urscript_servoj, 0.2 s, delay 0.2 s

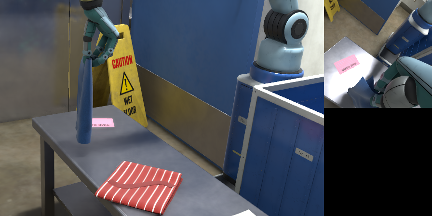R joints -83 24 66 9 -3 98 172, 366 735 290, 0 34 -94, 2 -94 -34, 0, tips 18 48 149, 25 64 150, 4 60 150, -15 57 144, -33 60 130. Camera -748 1299 652, 74 -56 -37, -58 -81 9
servoj([-1.4476, 0.4166, 1.1516, 0.1544, -0.0481, 1.7102, 3.0035])
rq_move(255)
set_thumb([0.018, 0.048, 0.149])
set_index([0.025, 0.064, 0.150])
set_middle([0.004, 0.060, 0.150])
set_ring([-0.015, 0.057, 0.144])
set_little([-0.033, 0.060, 0.130])

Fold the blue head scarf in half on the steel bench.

servoj([-1.4361, 0.1347, 1.3770, 0.4198, -0.0641, 1.4291, 2.8687])
set_thumb([0.018, 0.056, 0.147])
set_index([0.025, 0.059, 0.149])
set_middle([0.005, 0.058, 0.149])
